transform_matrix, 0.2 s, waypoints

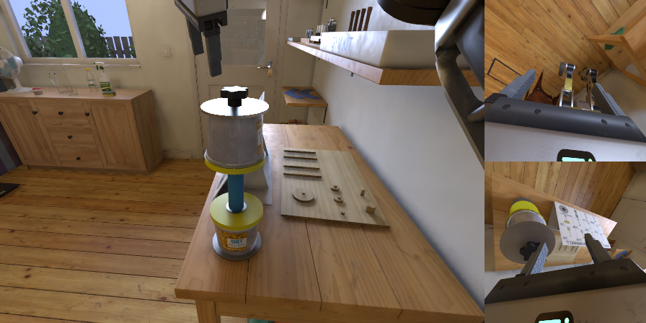R 584 -162 437, 39 -18 -90, 92 12 38, 72. L 326 209 278, 0 0 -100, 1 -100 0, 110. Base. Camera 123 -36 475, 80 -35 -48, -40 -92 0
right matrix: -0.042 0.919 0.392 0.584 0.975 0.122 -0.183 -0.162 -0.217 0.375 -0.901 0.437; gripper: 0.072
left matrix: 1.000 0.005 0.001 0.326 0.005 -1.000 -0.002 0.209 0.001 0.002 -1.000 0.278; gripper: 0.110
base: 0.000 0.000 0.000

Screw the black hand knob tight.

right matrix: -0.109 0.854 0.509 0.606 0.958 0.227 -0.177 -0.148 -0.267 0.468 -0.843 0.444
left matrix: 1.000 0.005 0.001 0.326 0.005 -1.000 -0.003 0.209 0.001 0.003 -1.000 0.278
